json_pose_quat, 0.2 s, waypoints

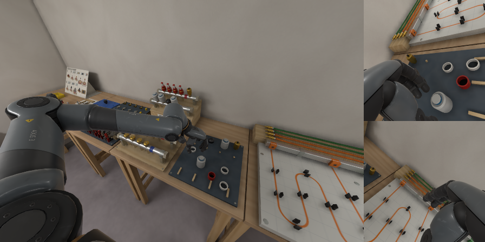R 401 -364 403, -1 0 -100, 100 0 -1, 96, tips 17 -13 122, 29 106 123, 6 107 125, -18 107 121. L 509 115 141, -3 4 -100, -65 76 5, 43, tips 17 -17 123, 26 -77 125, 6 -77 125, -13 -40 67. Base. Head 22 36. Camera 131 33 575, 75 30 -58, 37 -93 0
{"right": {"position": [0.401, -0.364, 0.403], "rotation": [0.001, -0.707, -0.707, 0.003], "gripper": 0.096, "thumb": [0.017, -0.013, 0.122], "index": [0.029, 0.106, 0.123], "middle": [0.006, 0.107, 0.125], "ring": [-0.018, 0.107, 0.121]}, "left": {"position": [0.509, 0.115, 0.141], "rotation": [0.007, 0.347, -0.937, -0.023], "gripper": 0.043, "thumb": [0.017, -0.017, 0.123], "index": [0.026, -0.077, 0.125], "middle": [0.006, -0.077, 0.125], "ring": [-0.013, -0.040, 0.067]}, "base": [0.000, 0.000, 0.000], "head": [0.384, 0.621]}

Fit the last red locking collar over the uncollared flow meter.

{"right": {"position": [0.401, -0.365, 0.403], "rotation": [0.000, -0.708, -0.707, 0.000]}, "left": {"position": [0.485, 0.041, 0.101], "rotation": [0.000, 0.345, -0.939, -0.003], "index": [0.027, -0.077, 0.125], "ring": [-0.013, -0.040, 0.066]}}
